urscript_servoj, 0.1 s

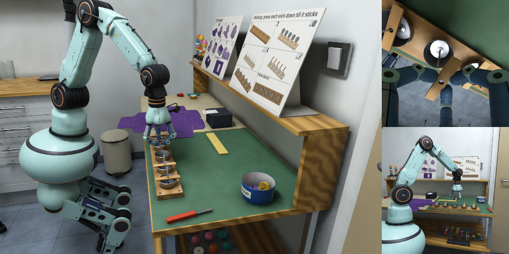R joints 45 16 106 11 50 37, 317 -320 94, 1 0 -100, 2 -100 0, 17, tips 0 -20 132, 12 9 131, -12 9 131. Torso joints 152. Base. Camera 255 -1170 503, 19 91 -38, 98 -21 -1
servoj([0.7845, 0.2853, 1.8541, 0.1930, 0.8655, 0.6545])
rq_move(225)
set_thumb([0.000, -0.020, 0.132])
set_index([0.012, 0.009, 0.131])
set_middle([-0.012, 0.009, 0.131])
set_torso([0.152])
set_base([0.000, 0.000, 0.0000])

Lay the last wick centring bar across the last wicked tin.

servoj([0.7862, 0.2817, 1.8613, 0.1881, 0.8679, 0.6709])
rq_move(251)
set_thumb([0.000, -0.017, 0.130])
set_index([0.011, 0.007, 0.130])
set_middle([-0.011, 0.006, 0.130])
